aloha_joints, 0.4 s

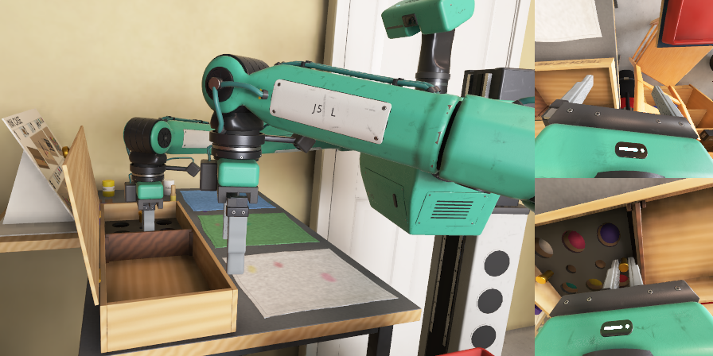R joints 83 0 -79 60 79 -96 46, 677 75 47, -1 -1 -100, -22 97 -1, 17. L joints 103 69 -92 108 98 -98 40, 526 399 150, 0 0 -100, 0 100 0, 110. Torso joints 558. Base. Camera 566 925 351, -15 -97 -20, -99 14 6
[1.795, 1.204, -1.597, 1.890, 1.704, -1.718, 0.696, 1.00, 1.451, 0.002, -1.382, 1.054, 1.370, -1.679, 0.804, 0.15, 0.558, 0.000, 0.000, 0.000]

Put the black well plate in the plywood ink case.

[1.796, 1.204, -1.597, 1.891, 1.704, -1.718, 0.696, 1.00, 1.448, 0.008, -1.379, 1.062, 1.370, -1.674, 0.805, 0.29, 0.558, 0.000, 0.000, 0.000]
